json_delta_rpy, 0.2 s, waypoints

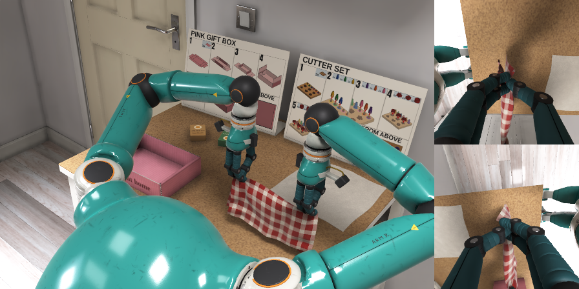R 413 -113 170, -2 0 -100, -100 5 2, 0, tips 0 2 142, 12 -4 144, -12 -3 145. L 418 93 170, -1 1 -100, 100 -4 -1, 0, tips 0 8 146, 12 -2 147, -12 0 146. Base. Camera -402 -522 897, 65 55 -53, 65 -76 0

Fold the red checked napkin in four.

{"right": {"position": {"x": 0.0, "y": -0.1, "z": 0.1}, "thumb": {"thumb_x": 0.0, "thumb_y": 17.0, "thumb_z": -11.5}, "index": {"index_x": 0.0, "index_y": -14.0, "index_z": -8.9}, "middle": {"middle_x": 0.0, "middle_y": -15.5, "middle_z": -9.3}}, "left": {"position": {"x": 0.0, "y": -0.2, "z": -0.2}, "rotation": {"roll": 0.0, "pitch": 0.1, "yaw": 0.0}, "thumb": {"thumb_x": 0.0, "thumb_y": -27.4, "thumb_z": -16.9}, "index": {"index_x": 0.0, "index_y": 22.1, "index_z": -12.8}, "middle": {"middle_x": 0.0, "middle_y": 20.1, "middle_z": -12.0}}, "base": {"forward": 0.0, "left": 0.2, "turn_left": 0.0}}
